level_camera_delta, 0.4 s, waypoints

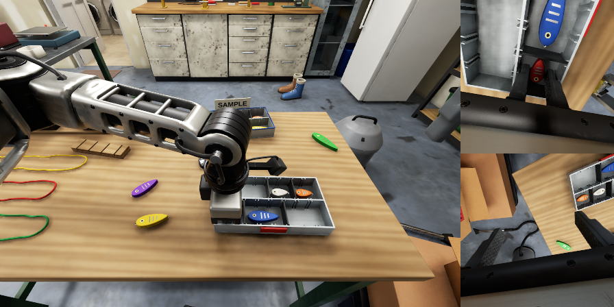R 308 137 168, 0 100 0, -98 0 18, 110. L -5 367 191, 0 100 0, -2 0 -100, 25. Base. Head 6 45. Camera 1225, 0 70 71, 100 0 0

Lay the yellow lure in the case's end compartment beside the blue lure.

R500500500 L500489500500500500500 B500500500 E499500
